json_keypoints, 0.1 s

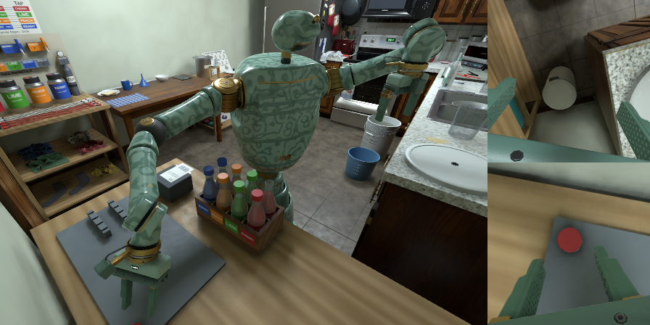R 572 -613 73, 37 -28 -89, -60 -80 1, 54. L 427 199 349, 0 0 -100, 0 100 0, 110. Base. Camera 884 -486 615, -78 31 -55, 37 93 0
{"right": {"points": [527.6, -579.5, 179.3, 593.5, -583.2, 72.5, 549.5, -642.5, 73.0]}, "left": {"points": [426.6, 198.9, 468.8, 426.7, 263.8, 348.7, 426.8, 133.8, 348.8]}, "base": [0.0, 0.0, 0.000]}

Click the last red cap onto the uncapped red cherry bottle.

{"right": {"points": [528.3, -586.3, 173.0, 595.5, -590.4, 67.0, 551.4, -649.7, 67.1]}, "left": {"points": [426.5, 199.2, 468.6, 426.6, 264.1, 348.6, 426.7, 134.1, 348.7]}}
